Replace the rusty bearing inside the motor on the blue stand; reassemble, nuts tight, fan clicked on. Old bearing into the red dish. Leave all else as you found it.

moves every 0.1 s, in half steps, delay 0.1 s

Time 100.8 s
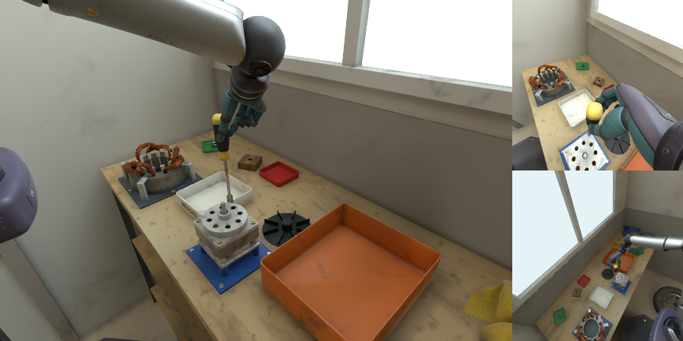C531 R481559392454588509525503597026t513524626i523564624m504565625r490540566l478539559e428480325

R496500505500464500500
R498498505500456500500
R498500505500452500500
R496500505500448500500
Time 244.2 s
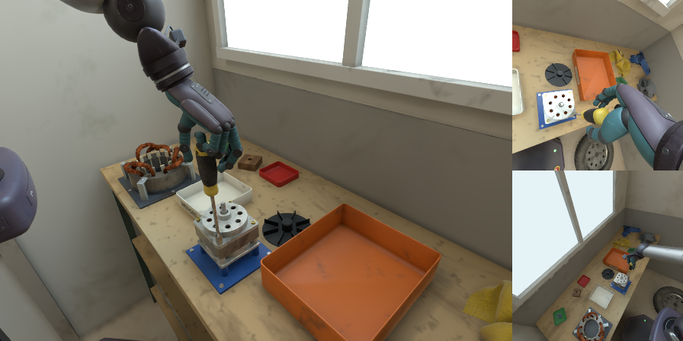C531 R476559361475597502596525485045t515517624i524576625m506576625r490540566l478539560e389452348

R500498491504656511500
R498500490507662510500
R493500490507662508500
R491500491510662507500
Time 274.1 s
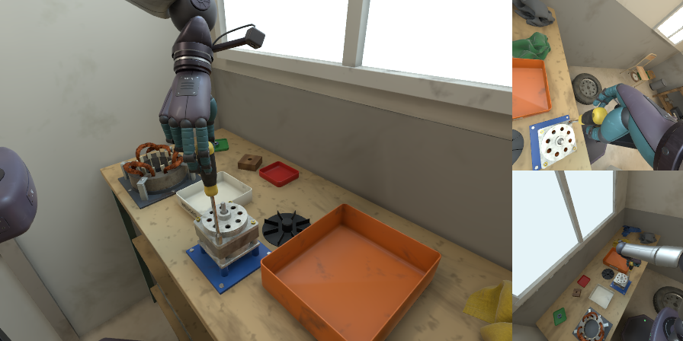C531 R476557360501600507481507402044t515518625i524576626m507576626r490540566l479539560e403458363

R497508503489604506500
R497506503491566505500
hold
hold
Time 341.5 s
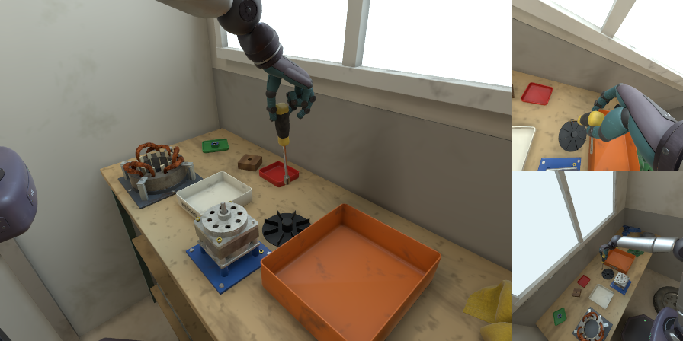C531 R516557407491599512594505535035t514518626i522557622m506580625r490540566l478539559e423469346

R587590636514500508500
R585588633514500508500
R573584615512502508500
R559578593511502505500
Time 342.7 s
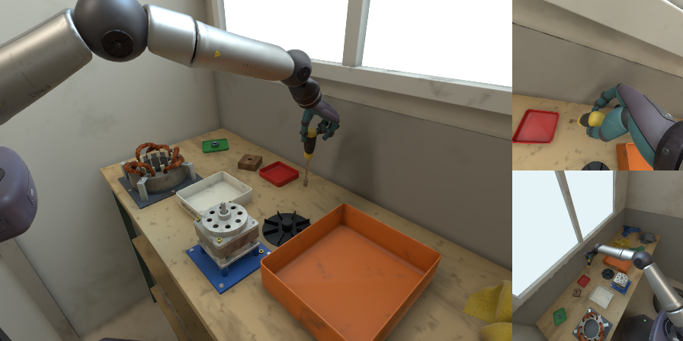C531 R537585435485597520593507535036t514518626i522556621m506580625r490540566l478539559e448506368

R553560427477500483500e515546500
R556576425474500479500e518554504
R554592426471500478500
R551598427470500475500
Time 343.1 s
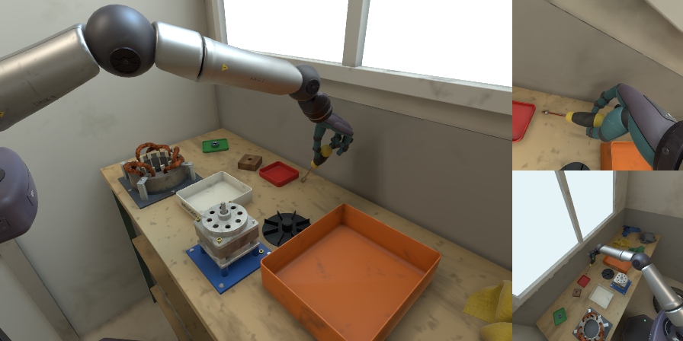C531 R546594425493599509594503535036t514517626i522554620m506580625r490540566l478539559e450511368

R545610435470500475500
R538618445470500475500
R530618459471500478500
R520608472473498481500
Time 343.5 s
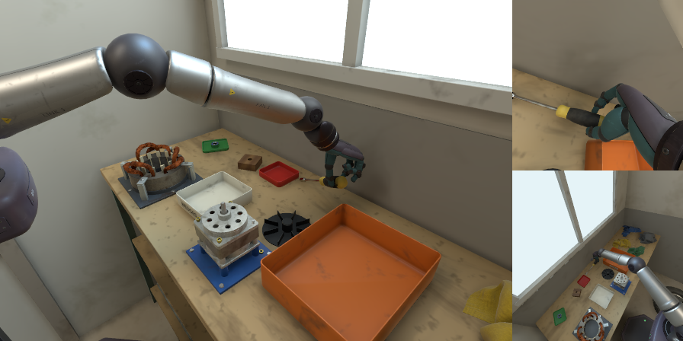C531 R553608415504600495594498534036t515517626i522554620m506580625r490540566l478539559e452521371

R511592481482498485500
R506574487
R501556492495500496500
R500538496
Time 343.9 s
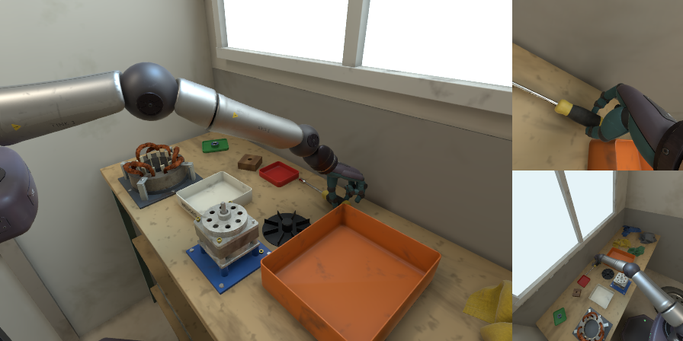C531 R556624411512598484593494535036t516517626i522555620m506580625r490540566l478539559e452533376

R499522497
hold
hold
hold
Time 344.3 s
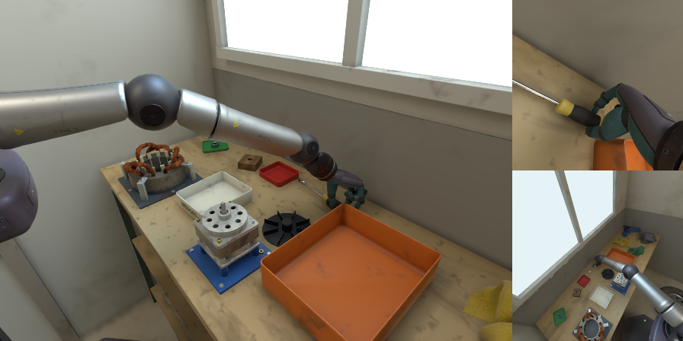C531 R556628411512598484593494535036t515517626i522554620m506580625r490540566l478539559e452538377

hold
Rt501507499i499495498
Rt501500500i500499500
Rt500498500i500502500m500502500
Rt500496500i500504501m500505500
Rt500490499i501516503m500510500
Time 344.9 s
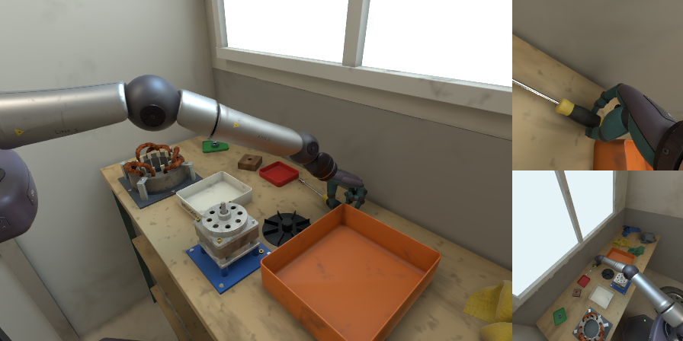C531 R556628411512598484593494535039t515515626i522556621m506581625r490540566l478539559e452538377

Rt500494498i501523503m500505500
R498486499t500499499i502520503m500499500
R498476499t500504499i501510501m500493500
R498476499i501503501m500493500
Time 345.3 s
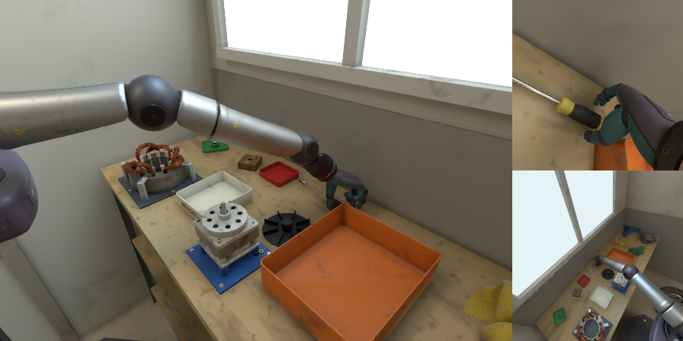C531 R556628411512598484593494535058t515510625i523579625m506586625r490540566l478539559e452538377

Rm500496500
hold
Rt500501500
R496496498
hold
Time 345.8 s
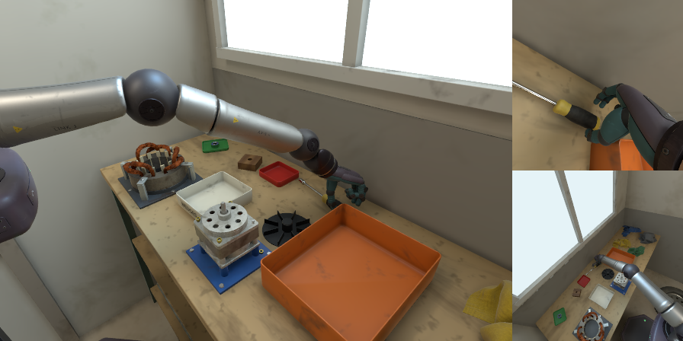C531 R556626411512598484593494535053t516512624i524580625m506581625r490540566l478539559e452535377

hold
hold
hold
Rt499498501i499504501m500495498
Rt499490501i496512501m499482489
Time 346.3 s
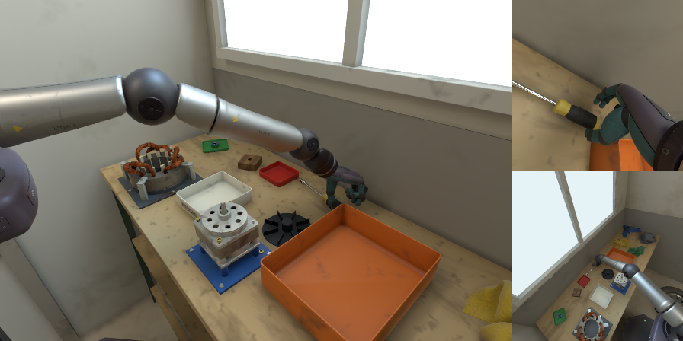C531 R556625410512598484593494535053t516513624i524580625m506580625r490540566l478539559e452535377

Rt499481500i494520500m499469471
Rt500479498i494520498m500469458
Rt501485497i495513497m501484464
Rm501494479
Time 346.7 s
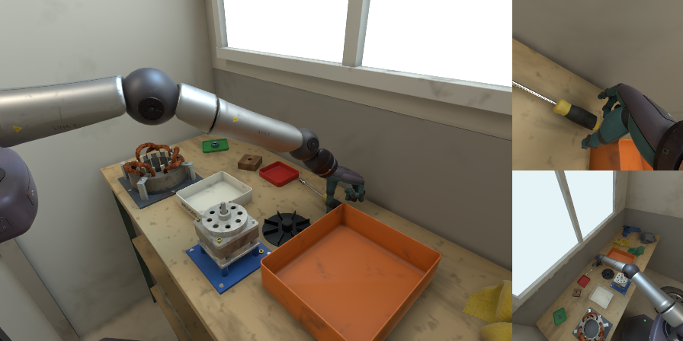C531 R556625410512598484593494535067t515493624i518603625m506546589r490540566l478539559e452535377

Rt500497499m500499492
Rm500499496
Rm500500498
hold
hold
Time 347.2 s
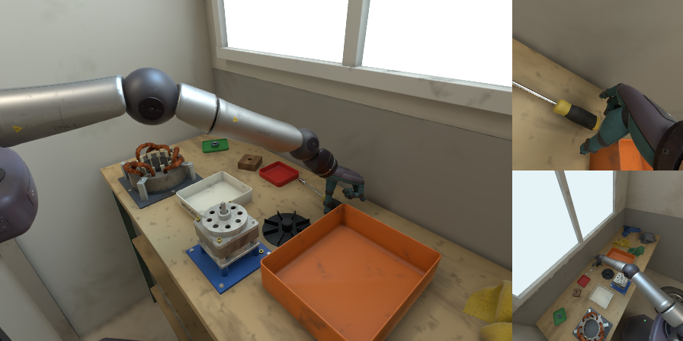C531 R556625410512598484593494535072t515488623i516604624m506544574r490540566l478539559e452535377

hold
R498472499t500513501i499493501
R498442499t500517500i499488501
R498398499t500516496i500488500
R492368499t500513490
R470354493502504501500t501512484i500491489
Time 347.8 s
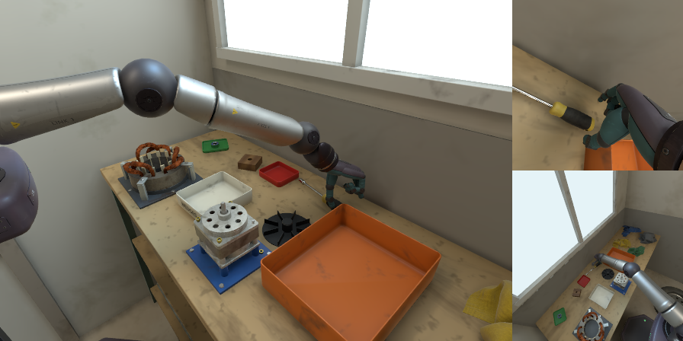C531 R556619410512598484593494535049t515504623i515592626m506544574r490540566l478539559e451530377

R439360485504510502500t501511487i501488482
R399392476506518505500t501513492i501489484
R368430466508522506500t501510497i501491491
R347464459510526507500t501512499i501490498
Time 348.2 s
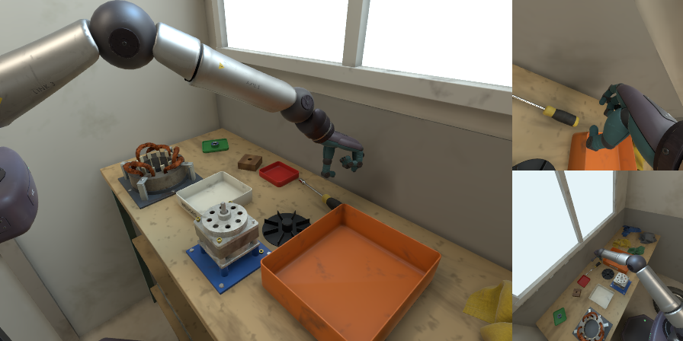C531 R550599409512598485595494532028t516518607i516578609m506544574r490540566l478539559e446507376

R336484454510528507500i501488500
R333494452512530508500i501489500
R331498452512530508500i501495500
R333498452512530508500t500499500i500499500
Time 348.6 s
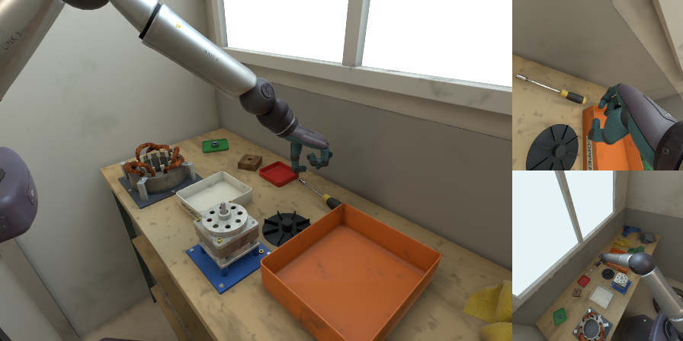C531 R530595405508599488598495521011t517529606i517567608m506544574r490540566l478539559e432486384

R332500454510530507500t500499499i501494498m500500499r500500499l501500499
R332500454511530505500t500499500i500498500m501500500r500501500l501500500
R335502456511530505500t501504498i501495498m500500499r500500499
R354512460510526502500t502513495i502489495m500500497r500500497l500500498
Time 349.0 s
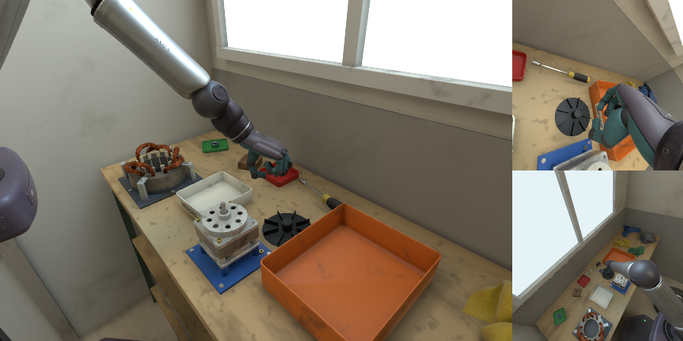C531 R502595397502600494600498503008t517530606i518561607m506544574r490540566l479539559e415476394

R380524465509522504500t500502499i500498499m499500500r500499500l500499500
R420542477505514502500t500498502i499504502m500500502r500500501l500500501
R456550486m500500502e493538549
R481542494m500500501l500500501e503536541
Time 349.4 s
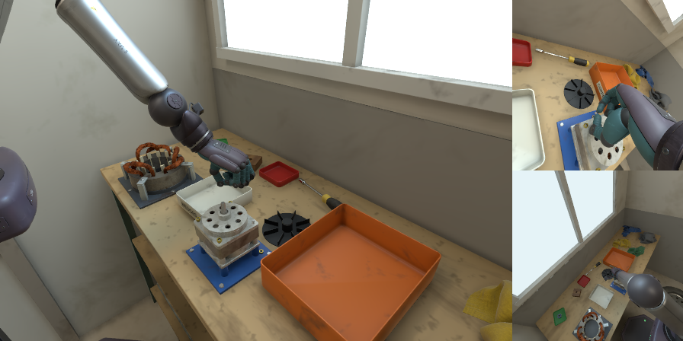C531 R483597393501600499600499492000t518536604i519555605m506543572r490540565l479539558e404474402

hold
hold
R499502497
hold
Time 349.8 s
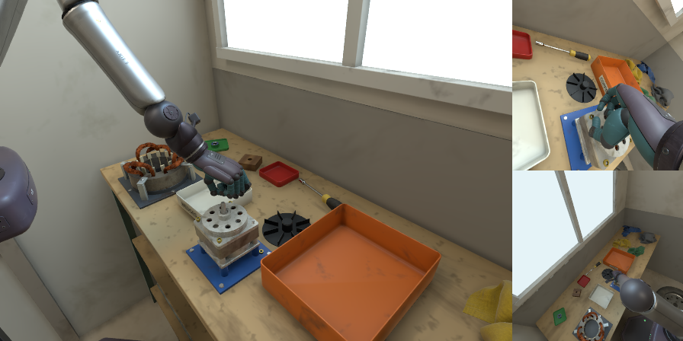C531 R479603392500600500599500489005t518532606i518561607m506543574r490540566l479539560e404479407

hold
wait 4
R502508496500490500500
R502516496500482500500
R502524495500476500500
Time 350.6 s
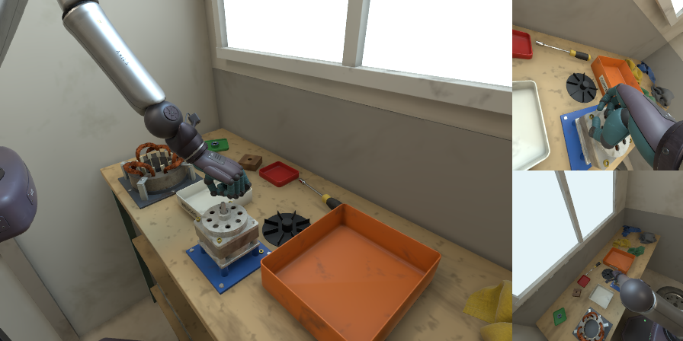C531 R479603392500600500600500490005t518532606i518561607m506543574r490540566l479539560e404479407

R502528496502474501500
R500528496502480501500
R500526496
R499518497
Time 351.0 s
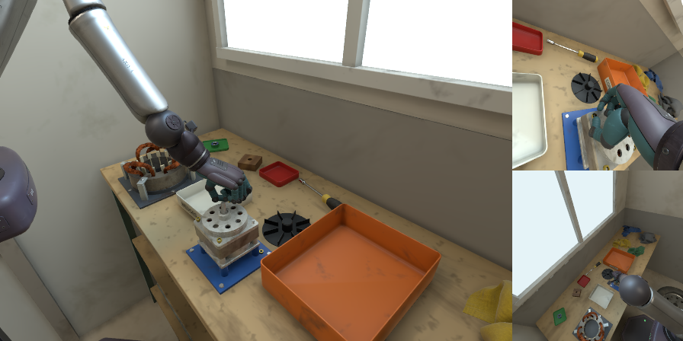C531 R480607391500600500600500502005t518532606i518561607m506543574r490540566l479539560e409481406

hold
hold
hold
hold
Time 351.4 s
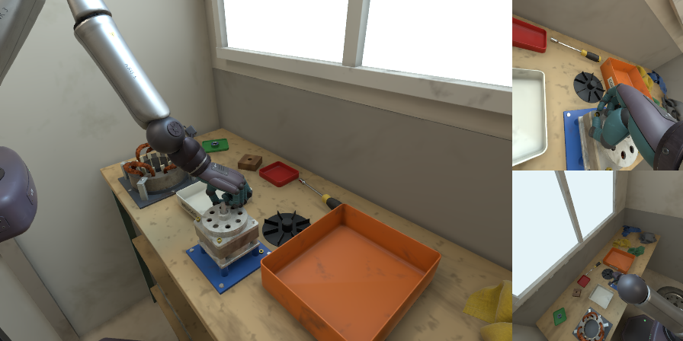C531 R480609391500600500600500505005t518532606i518561607m506543574r490540566l479539560e411483407

Rt500505500i501496500
hold
Ri500496500
Rt500498500i500496501
Ri500498500
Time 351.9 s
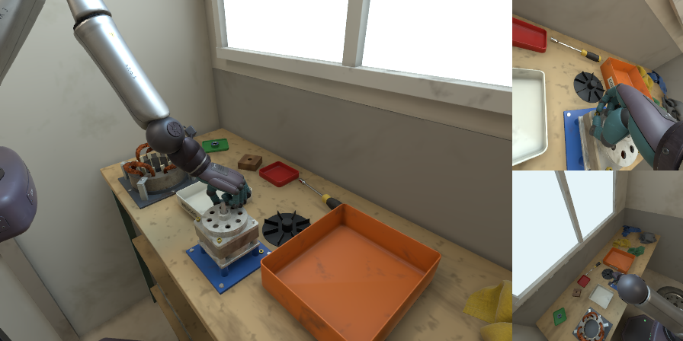C531 R480609391500600500600500505001t518535607i519558608m506543574r490540566l479539560e411483407

Rt500500499i500499499m500500499l500500499
Rt500504498i500498498m500500497r500500497l501500497
hold
Rt500505498i500497499m500500497r500500497
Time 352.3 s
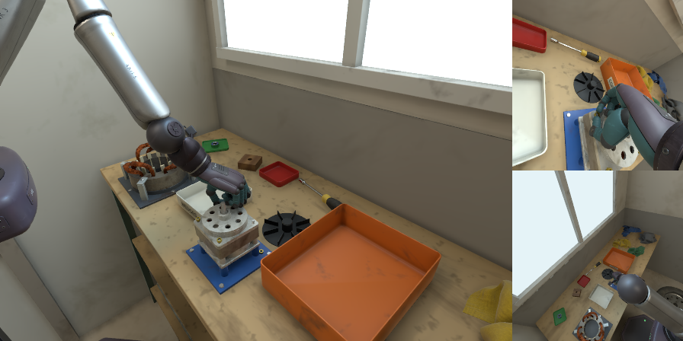C531 R480609391500600500600500505001t518534606i519557607m506543573r490540565l479539559e411483407

Rm500500497r500500497l501500497
Rm500500497
Rm500500497r500500497
Rm500500497r500501497l500501498
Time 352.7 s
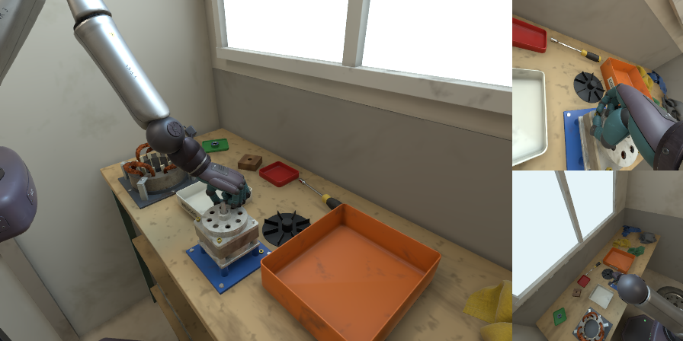C531 R480609391500600500600500505000t517535606i519556608m506544569r490540561l479539555e411483407

Ri501497498m500500497
hold
R501496498m500501498r500501499l500501499
R501494498
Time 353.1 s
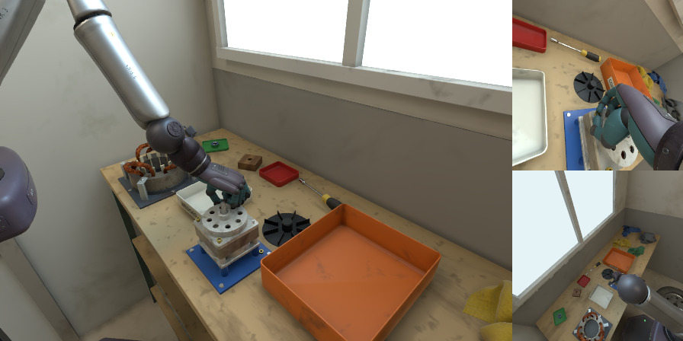C531 R480609391500600500600500505000t517535606i519556607m506544566r490541559l479540553e411483407

R501492498
R501488498t501503499r499501499
R499484497
R498478499
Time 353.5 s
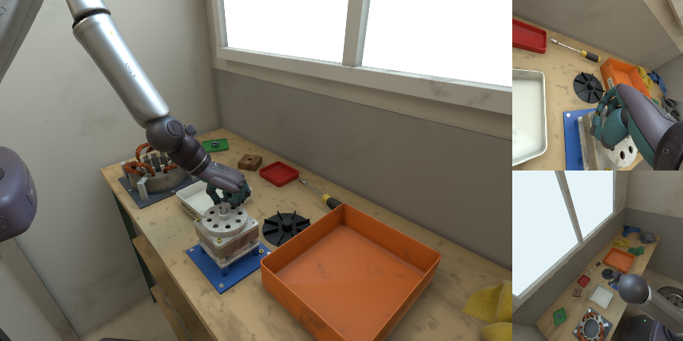C531 R480608391500600500600500505000t517535606i519556607m506545564r490541558l479541553e410482406

R496476498
R498474499
R499478497
hold
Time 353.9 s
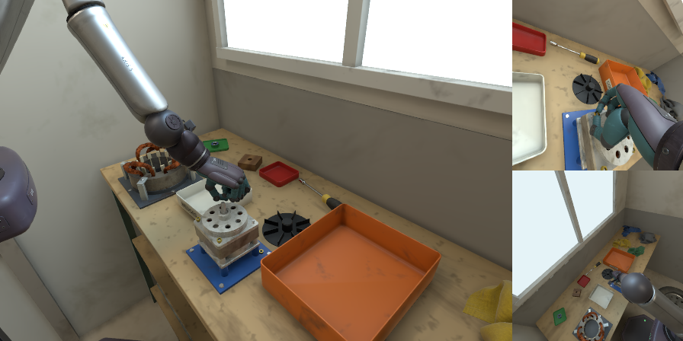C531 R480605391500600500600500505000t518535606i519556607m506545564r490542558l479541552e409479404

R499490497
R499496497
hold
hold
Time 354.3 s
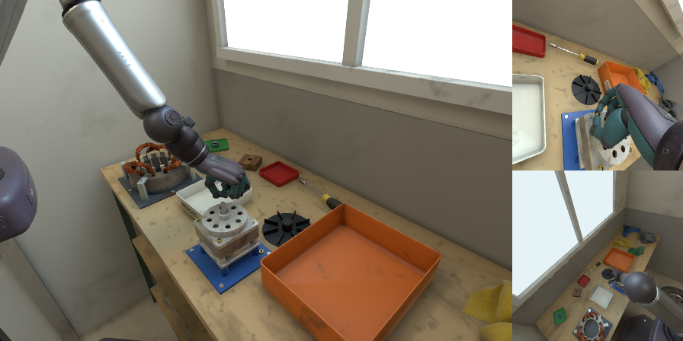C531 R480603391500600500600500505000t518535606i519556607m506545564r490542558l479541552e408477402

R491478500500504500500
R477458503500512500500
R443458514500534500500
R409470522500554500500
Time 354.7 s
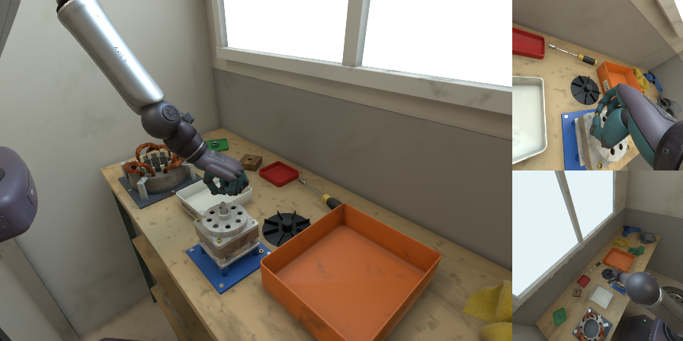C531 R479600391500600500600500502000t518535606i519556607m506545564r490542558l479541552e406475402

R379490533500572500500
R360500537498584499500
R361520536498584499500
R374540531498576499500
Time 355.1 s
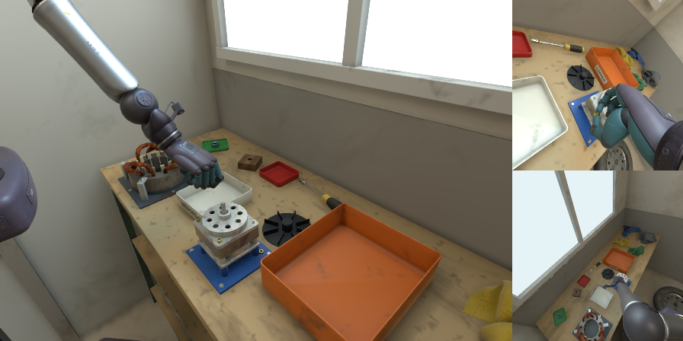C531 R464598396500600500596500472000t518535606i519556607m506545564r490542558l479541552e385476413

R402562521501560498500
R434576514500542500500
R462582507500526500500
R479582502
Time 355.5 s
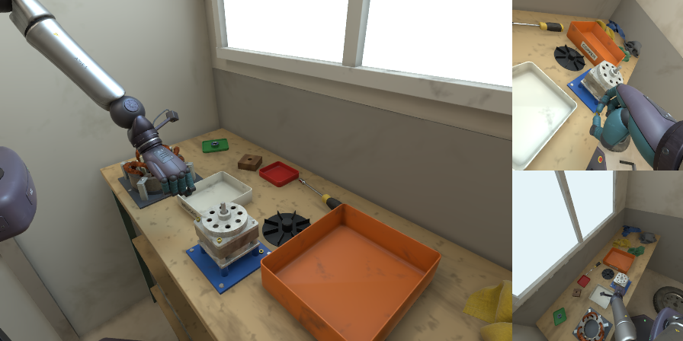C531 R447607400501600500579500439000t518535606i519556607m506545564r490542558l479541552e367487425

R489578499
R495574498
R499574497
R499572497
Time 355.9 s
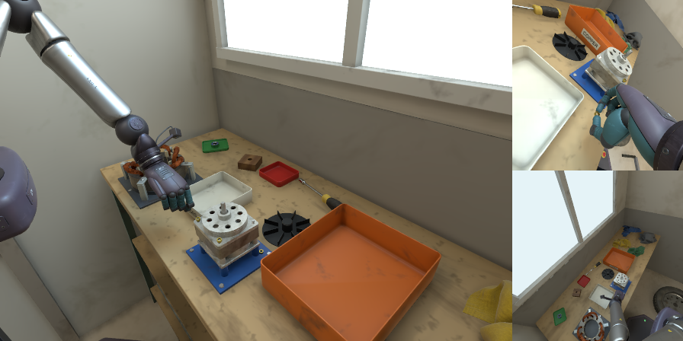C531 R445619401500600500577499436000t518535606i519556607m506545564r490542558l479541552e368498431

R501568498
R499562497
R499550497
R499540497
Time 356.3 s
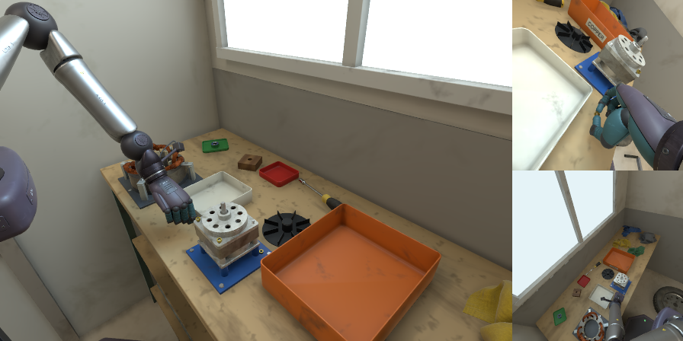C531 R445629401500600500577500436000t518535606i519556607m506545564r490542558l479541552e371507435

R499528497
hold
hold
hold
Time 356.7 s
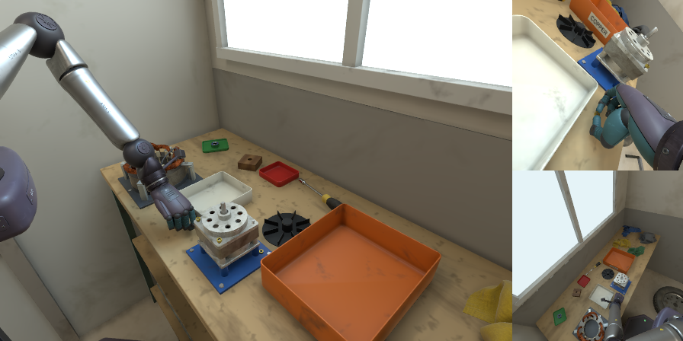C531 R445634401500600500577500436000t518535606i519556607m506545564r490542558l479541552e372512437

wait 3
R501500498
R501502498
R501504498
R499504497
R499504497
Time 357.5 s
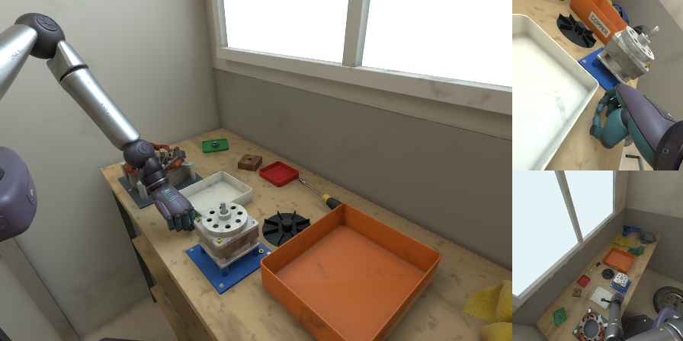C531 R445634401500600500577500436000t518535606i519556607m506545564r490542558l479541552e372513437

R499504497
R501504498
R501504498
R501504498
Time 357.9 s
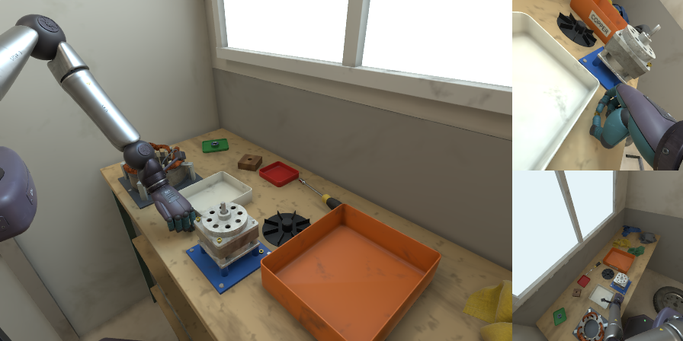C531 R445635401500600500577500436000t518535606i519556607m506545564r490542558l479541552e372514437

R499504497
R499504497
R499504497
R499504497
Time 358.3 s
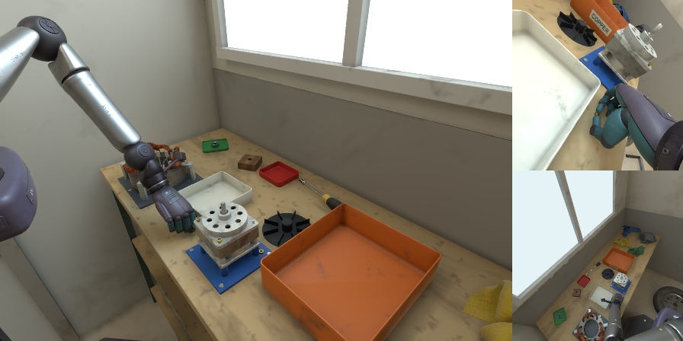C531 R445636401500600500577500436000t518535606i519556607m506545564r490542558l479541552e372514437

R501504498
R501504498
R499498497
hold
hold
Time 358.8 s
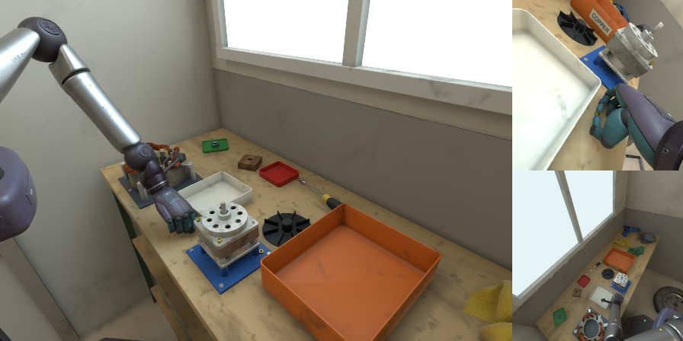C531 R445636401500600500577500436000t518535606i519556607m506545564r490542558l479541552e372515437

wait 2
R501500498
hold
Rt500501500i500499500
Rt500499500i500501500
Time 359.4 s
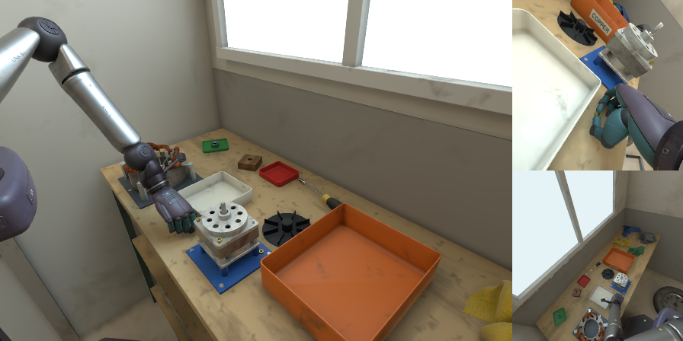C531 R445636401500600500577500436000t518535606i519556607m506545564r490542558l479541552e372515437

Rt500497500i500503500
Rt500497500i500503500
hold
Rt500498500
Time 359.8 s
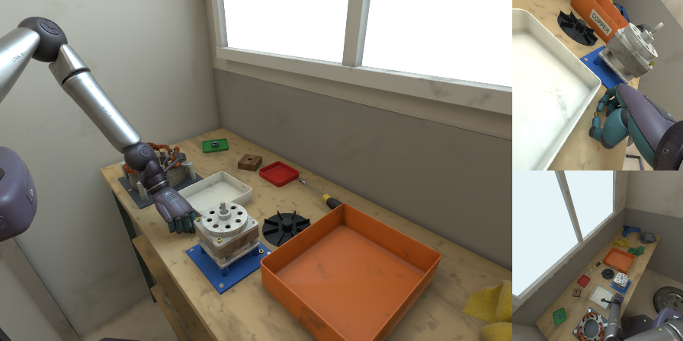C531 R445636401500600500577500436005t518532606i519559607m506545564r490542558l479541552e372515437

hold
R499496497i499501500
R499476497
R499448497t500501500
R501410498i500502500m500499504r500498503l500499502
R502378495500494500500m500499507r500497504l501498503
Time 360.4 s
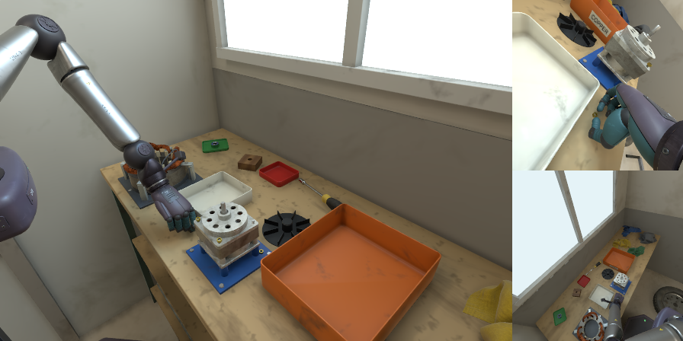C531 R445634401500600500577500436006t518531606i518560607m506545564r490542558l479541552e372512437

R508364486500470500500i500501501m500499507r500499506l500499505
R516366474500440500500i500501501m500500506
R526396461500408500500m500500502r500501503l500500503
R532430453500386500500m500500502r500500502
